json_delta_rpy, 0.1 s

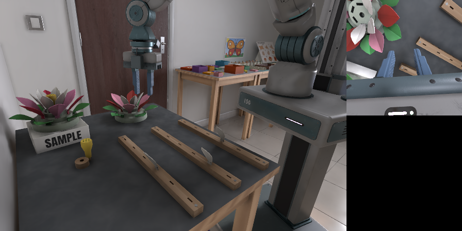R 556 -127 914, 0 0 -100, -77 64 0, 36. Base. Camera 700 496 1080, -35 -86 -37, -93 36 2

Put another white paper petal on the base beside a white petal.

{"arm": {"position": {"x": 3.0, "y": 14.3, "z": 0.1}, "rotation": {"roll": 0.1, "pitch": 0.0, "yaw": 7.8}}}
